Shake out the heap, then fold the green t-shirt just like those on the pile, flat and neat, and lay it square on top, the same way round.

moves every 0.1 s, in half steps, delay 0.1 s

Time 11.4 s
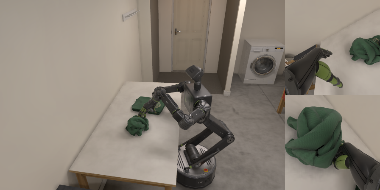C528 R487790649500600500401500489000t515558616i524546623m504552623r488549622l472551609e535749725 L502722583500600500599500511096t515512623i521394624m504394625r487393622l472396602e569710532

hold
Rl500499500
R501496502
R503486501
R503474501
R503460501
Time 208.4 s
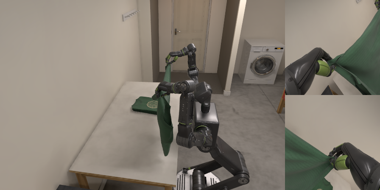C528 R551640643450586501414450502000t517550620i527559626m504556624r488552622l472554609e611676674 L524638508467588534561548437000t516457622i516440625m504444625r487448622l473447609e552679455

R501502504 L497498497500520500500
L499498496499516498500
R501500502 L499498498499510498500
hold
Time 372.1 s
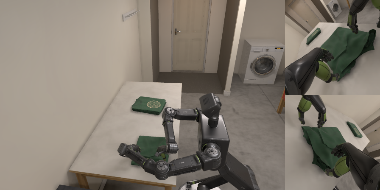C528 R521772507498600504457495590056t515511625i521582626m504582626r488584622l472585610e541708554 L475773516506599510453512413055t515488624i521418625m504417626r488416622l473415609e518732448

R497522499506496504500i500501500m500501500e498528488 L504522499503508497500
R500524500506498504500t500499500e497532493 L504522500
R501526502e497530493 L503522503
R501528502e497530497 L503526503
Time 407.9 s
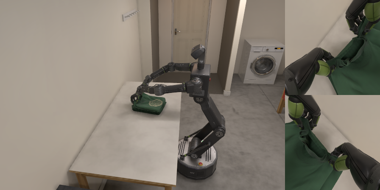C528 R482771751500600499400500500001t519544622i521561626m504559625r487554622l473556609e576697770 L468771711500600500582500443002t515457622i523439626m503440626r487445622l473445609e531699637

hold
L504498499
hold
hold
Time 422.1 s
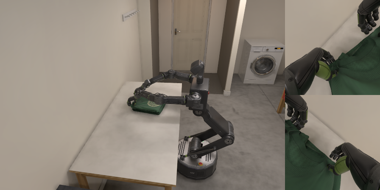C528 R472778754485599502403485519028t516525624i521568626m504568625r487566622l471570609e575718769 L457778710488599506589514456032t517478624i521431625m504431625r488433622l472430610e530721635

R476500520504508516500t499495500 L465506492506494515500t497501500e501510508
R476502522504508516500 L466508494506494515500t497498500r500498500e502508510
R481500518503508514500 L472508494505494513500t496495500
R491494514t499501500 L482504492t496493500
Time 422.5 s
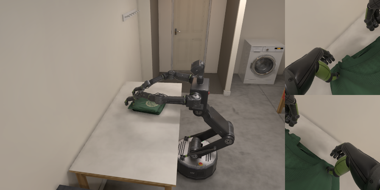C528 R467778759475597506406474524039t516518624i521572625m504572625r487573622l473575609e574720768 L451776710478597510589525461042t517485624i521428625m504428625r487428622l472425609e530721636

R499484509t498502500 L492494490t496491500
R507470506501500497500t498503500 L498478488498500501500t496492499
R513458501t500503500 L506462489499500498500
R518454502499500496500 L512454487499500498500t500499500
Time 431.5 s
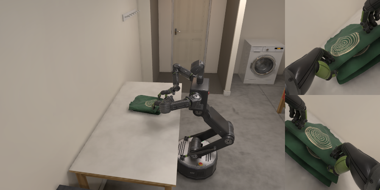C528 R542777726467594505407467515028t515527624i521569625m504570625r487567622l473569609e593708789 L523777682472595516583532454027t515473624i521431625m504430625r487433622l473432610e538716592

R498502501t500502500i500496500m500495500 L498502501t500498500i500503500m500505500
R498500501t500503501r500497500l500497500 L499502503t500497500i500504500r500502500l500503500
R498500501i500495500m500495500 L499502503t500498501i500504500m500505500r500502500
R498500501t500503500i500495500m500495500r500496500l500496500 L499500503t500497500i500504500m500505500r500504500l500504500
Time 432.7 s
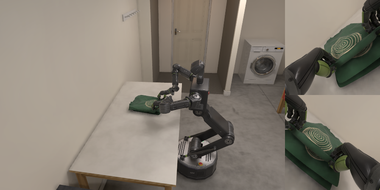C528 R539778727467594505407467515004t517541622i521560625m504560625r487557622l472559609e592709789 L521778683472595516583532454003t516459622i521441625m504440624r487443622l473441610e538717593

Rr500499500 Lm500502499r500501500l500501500
Li500505499
Ll500501500
Lm500502500
Lt500493498r500501500
Ll500501500
Li500506498m500503499
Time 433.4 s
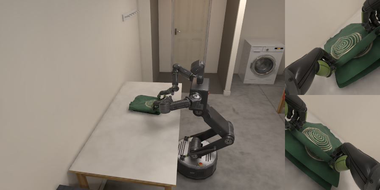C528 R539778727467594505407467515004t516541622i521560625m504560624r487556622l472558609e592709789 L521778684472595516583532454002t516458622i521441625m504441625r487444622l472442610e537717593

Lt501492497r500501500l500501500
L502498499
R503498501 L503496501r500501500
R503494501 L504494500
R505490502 L507490502
R508488503 L510488503
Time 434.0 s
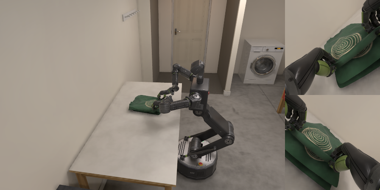C528 R539778727467594505407467515004t516541622i521560625m504560624r487556622l472558609e593709789 L521778684472595516583532454001t516458622i521441625m504442624r487445622l472443610e537717593

R510490505500498500500e510486505 L514490503
R513494506 L515492505500498500500
R514496508500498500500 L517494506500496500500
R514496509499496498500 L518496508500496500500
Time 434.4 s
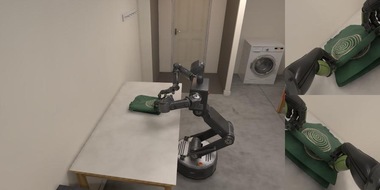C528 R541776728467594505407467514004t516541622i521560625m504560624r487557622l472558609e595707790 L524776685472595516583532455001t516458622i521441625m504442624r487445622l472443610e537716594

R514496509499496498500 L519496510500496500500
R514496509500496500500 L519496510
R514498509 L518498508498498501500
R514500509500496500500 L517500506498496501500
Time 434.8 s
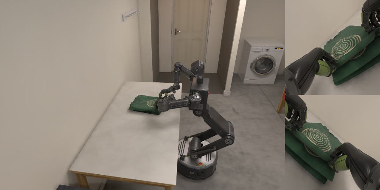C528 R544776730468595504406468512004t516541622i521560625m504560624r487557622l472558609e599706793 L527776686471595515584532457001t516458622i521441625m504442624r487445622l472443610e535716599

R512502508 L515502505
R509504507 L512504504
R508504503 L510504503
R506504500 L507504502e497498510
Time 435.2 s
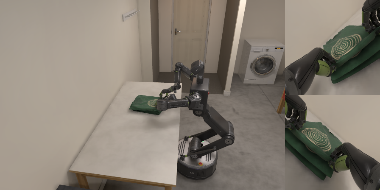C528 R546777732468595503406468510004t516541622i521560625m504560624r487557622l472558609e602707795 L530777688471595514585532458001t516458622i521441625m504442624r487445622l472443610e533717603

R504502500
hold
hold
hold
hold
hold
R502498499
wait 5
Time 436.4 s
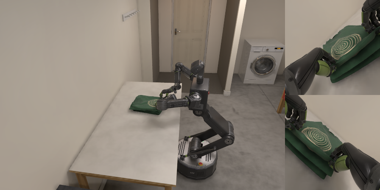C528 R546777732468595503406468510004t516541622i521560625m504560624r487557622l472558609e602708795 L531777688471595514585532458001t516458622i521441625m504442624r487445622l472443610e533717604

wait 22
R504498500 L504500500
R507500502501502497500 L507502502501500497500
R510500503500502494500 L510502503500502496500
R509500501500500494500 L509500501498500494500
R509498501500500494500t500503499i500496499m500499500r500501500l500502500 L508498499495500493500t500497499i500504499m500501500r500498500l500498500
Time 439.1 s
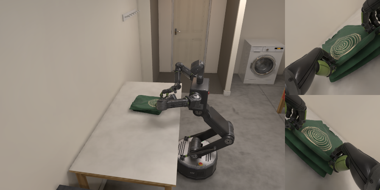C528 R548778732471596504405470511004t516541622i521560625m504560624r487557622l472558609e602707795 L532778688473595514585530458001t516458622i521441625m504442624r487445622l472443610e533717605

R508496499500500494500t499494501i500502500m500503501r500506500l500507500 L508496499497500493500t499506501i500498500m500496500r500493500l500494500
R506494500499500492500t499488502i500505500m500506501r500508499l500507500 L507496497498500494500t499512502i500494501m500494501r500492499l501493500
R506496498499500492500t499487502i500506501m500506501r500508499l500508500 L507496497498500494500t499513502i500493501m500494501r500491500l500491500
R506494500500500494500t499489501i500507500m500506500r500507500l500507500 L506496498498500494500t499512501i500492500m500494500r500492500l500492500
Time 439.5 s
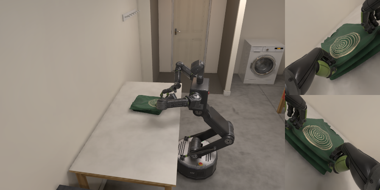C528 R549777732476597503404476511016t516533624i521563625m504564625r487563622l472565609e603706796 L533777688478597512587525457013t515466624i521438625m504437625r487439621l473437610e533716605

R506494498500500494500m500504500r500506500l500506500 L503496497496500495500t500506500i500495500m500496500l500494500
R504496499500500494500t500496500i500505500m500504500r500505500l500505500 L505494496495500493500t500506500i500495500m500494500r500494500l500494500
R504496500500500494500t500496500i500504500m500504500r500505500l500505500 L506494498497500493500t500504500i500496500m500495500r500495500l500495500
R506496500500500494500t500496500i500504500m500504500r500504500l500504500 L506496498498500494500t500505500i500495500m500495500r500495500l500495500
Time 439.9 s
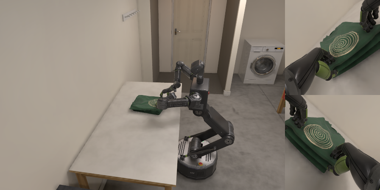C528 R550777732481598503403481511031t515524624i521570625m504570625r487570621l472572609e604704795 L534777687483598509588520456029t515475624i521431625m504431625r487430622l473428610e533714604

R506494500500500494500l500503500 L506496498498500494500
R504494499 L504494499
R502494499499500496500 L502492499499500498500
R502490499499500496500 L502490499497500497500
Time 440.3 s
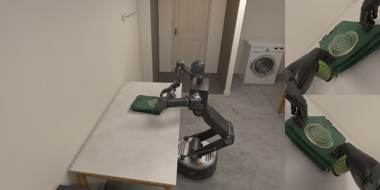C528 R551776732485599502402484511037t515521624i521573625m504573625r487574621l472576609e604702795 L535776687486599508588516456037t515479624i521427625m504427625r487427622l473425610e534713604

R502484499500500496500 L502486499497500497500
R504478499500500496500 L502478499499500496500e505478496
R504474499500500494500 L503472497498500494500
R504466500499500492500 L504466499497500493500
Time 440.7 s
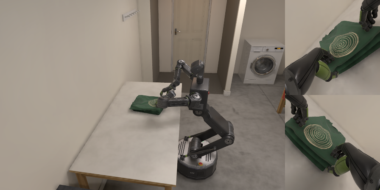C528 R551773732488599502401488511037t515521624i521573625m504573625r487574621l472576609e606699795 L535773687489599506589512456037t515479624i521427625m504427625r487426622l473425610e534711603

R504464499499500492500 L504466499497500493500
R504468499499500492500e515472494 L504468499495500493500
R504476499e513476495 L504474499
R504484499 L502486499499500498500
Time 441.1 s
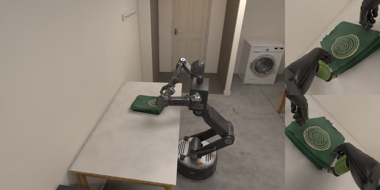C528 R552766732494600501401494511037t515521624i521573625m504573625r487574621l472576609e609694794 L536766686494600503589507456037t515479624i521427625m504427625r487426622l473425610e536706602

R502494499 L502494499
hold
L502498499
R503496501t500497500i500502500m500503500r500502500l500502500 L502496499t500503500i500498500m500497500r500498500l500497500
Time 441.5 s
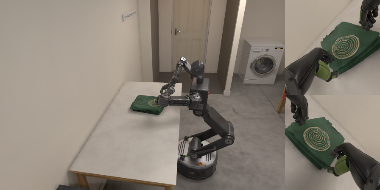C528 R552765732494600501401494511037t515521624i521573625m504573625r487574621l472576609e610692794 L536765686495600503589506456037t515479624i521427625m504427625r487426622l473425610e536705601

R503488503499502498500 L500488496
R504478505t500495500i500505500m500505500r500505500l500505500 L499478492500498500500t500506500i500495500m500494500r500494500l500494500
R505464509500504500500t500495500i500505500m500505500r500505500l500505500 L497466486499496498500i500495500
R506454515500504500500t500495500i500505500m500505500r500505500l500505500 L493456481499494498500t500505500i500495500m500495500r500495500l500495499
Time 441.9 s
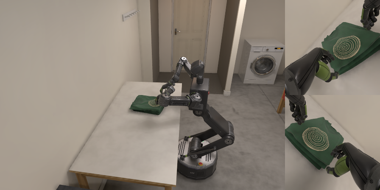C528 R552762733495600501401495512045t515517624i521577625m504577625r487577621l472580610e612691794 L536762685495600503590506457046t515484624i521423625m504422625r487422622l473420610e537704600

R508450521500506500500t500493500i500507500m500507500r500507500l501504500 L490450474500494500500t500507500i500493500m501494500r500493500l500495500e522476468
R510452526500506500500t500495500i500505500m500504500r500505500l500504500 L488452468498494501500t500505500i500495500r500495500l500495500
R512456530499506498500t500493500i500507500m500506500r500507500l500507499 L487456462498494501500t500507500i500494500m500494500r500493500l500494500
R512462532l500505499 L487460460500494500500
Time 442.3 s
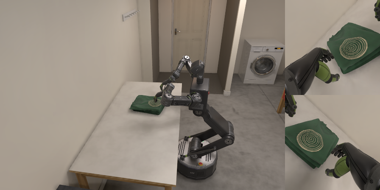C528 R554752738495600501402495516059t514510624i521584625m504584625r487584622l473586609e620688797 L533752679495600502592505461059t515490624i521416625m504416625r487415622l472413609e542699594

R513462534500504500500t501494500i500506500m500506500r500506500 L485462455500494500500t500506500i500494500m500494500r500494500l500497499
R516464537500504500500t501495500i500504500m500505500l500504499 L485464450500494500500m500495500l500497499
R518466540502504499500t500494500i500505500m500506500r500505500l500505498e548508514 L485468446500494500500t501505500i500495500m500494500r500495500l500495498
R519470544502506499500t500495500i500505500m500505500r500505500l500505498e548510514 L487470443500494500500t501505500i500495500m500495500r500496500l500495498
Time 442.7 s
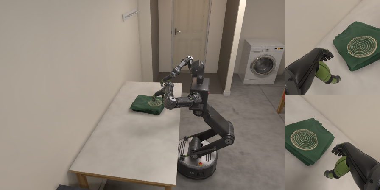C528 R557744746495600500402495519072t515503624i521590625m504590626r487591622l472592608e630690800 L529744669495600502594505465072t515496624i521410626m504409625r487409622l472408608e548700583

R522474545t500495500i500505500m501505500r500505500l500504498e549520515 L485474439500494500500t500506500i500495500m500495500r500495500l500496498
R522478547500504500500t500495500i500505500m501505500r500505500l499506497e547526516 L482478436498494501500t500505500i500495500m500496500r500495500l500495498
R520484546500504500500m500504500 L483484440498494501500t500504500m500496500l499495498
R518488540500504500500t500497500i500503500m500503500r501503500l499506498 L485488446500494500500t500503500i500497500m500497500r500497500l499495498
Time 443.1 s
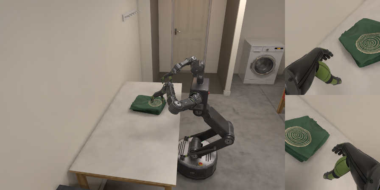C528 R561739756495600501403495523085t515497624i521597625m504597626r487597622l473594607e641694804 L525739655495600501595505469085t515503624i521403626m504404625r487403622l473404607e556704572

R515492533 L490494457
R511496522 L492496469m500499500
R506498510r500501500 L496498484500498500500
R501498504
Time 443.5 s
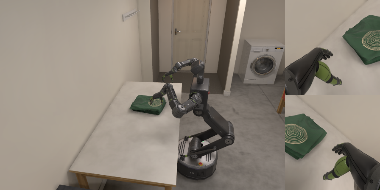C528 R564738762495600501403495524090t515494624i521599625m504599626r488599622l472599605e647700806 L523738647495600502596505471089t515505624i522401626m504401625r487401622l472401605e562709565

R500498500500502500500
hold
hold
hold
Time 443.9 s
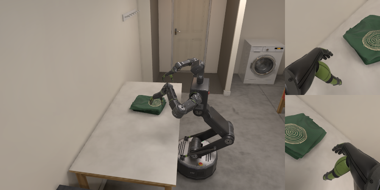C528 R564738762495600501403495525090t515494624i521599625m504599626r488600622l472600605e647700806 L523738647495600502596505472089t515506624i522401626m504401625r487401622l472401605e562709565

hold
hold
hold
hold
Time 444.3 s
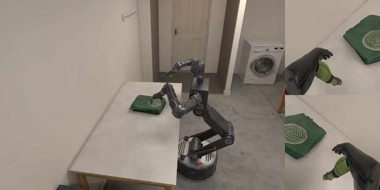C528 R564738762495600501403495525090t515494624i521599625m504599626r488600622l472600605e647700806 L523738647495600502596505472089t515506624i522401626m504401625r487401622l472401605e562709565

hold
hold
hold
hold
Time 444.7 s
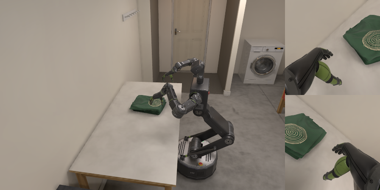C528 R564738762495600501403495525090t515494624i521599625m504599626r488600622l472600605e647700806 L523738647495600502596505472089t515506624i522401626m504401625r487401622l472401605e562709565

done
